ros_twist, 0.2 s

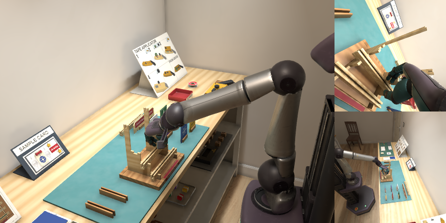R 491 -84 102, -8 -45 -89, 99 -17 0, 25, tips 15 27 125, 24 67 125, 6 67 126, -10 40 66, -22 39 60. Base. Camera 160 902 796, 25 -84 -47, -96 -27 -2

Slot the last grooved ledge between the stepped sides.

twist: {linear: {x: -0.094, y: -0.095, z: 0.129}, angular: {x: 0.09, y: 0.00, z: 0.00}}
gripper: {position: 0.026}
thumb: {thumb_x: 0.000, thumb_y: 0.000, thumb_z: 0.000}
index: {index_x: -0.005, index_y: 0.005, index_z: 0.000}
middle: {middle_x: 0.000, middle_y: 0.000, middle_z: 0.000}
ring: {ring_x: 0.000, ring_y: 0.000, ring_z: 0.000}
little: {little_x: 0.000, little_y: 0.000, little_z: 0.000}
cmd_vel: {linear: {x: 0.000, y: 0.000}, angular: {z: 0.00}}
